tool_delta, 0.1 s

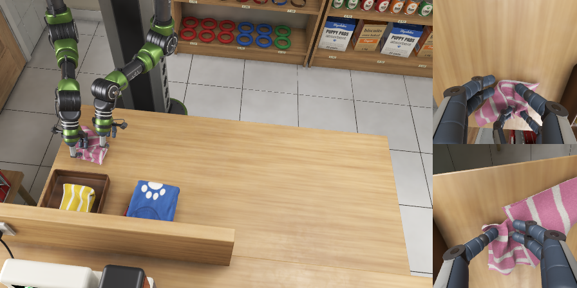R -490 1338 856, 4 100 2, 13 -2 99, 22, tips 0 -19 143, 12 21 145, -12 19 144. L -376 1293 877, -5 100 5, -17 4 -99, 34, tips 0 26 146, 12 -25 147, -12 -24 146. Base. Camera 1356, 3 83 56, 100 -4 0

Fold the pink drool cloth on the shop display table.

R500499501500500500479t500511497i500489497m500490498 L500500500500500500501t500499500i500501500m500500500 B500500500
